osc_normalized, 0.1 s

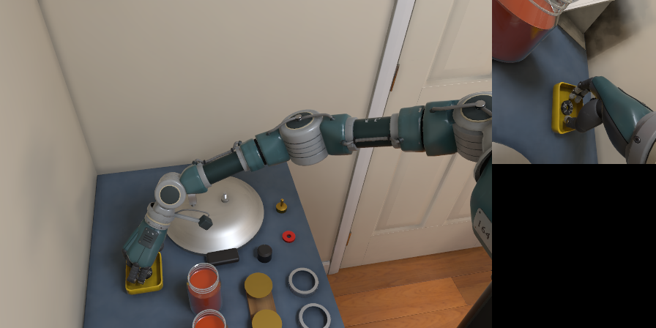R 722 -263 26, 26 -15 -95, 51 86 1, 38, tips 14 20 124, 24 73 126, 6 73 126, -10 41 59, -22 40 54. Base. Camera 584 342 944, -13 -70 -70, -98 18 0

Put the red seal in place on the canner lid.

[0.000, 0.000, 0.000, 0.000, 0.000, 0.000, 0.20, 0.000, 0.000, 0.000, 0.000, 0.000, 0.000, 0.000, 0.000, 0.000, 0.000, 0.000, 0.000, 0.000, 0.000, 0.000, 0.000, 0.000, 0.000]
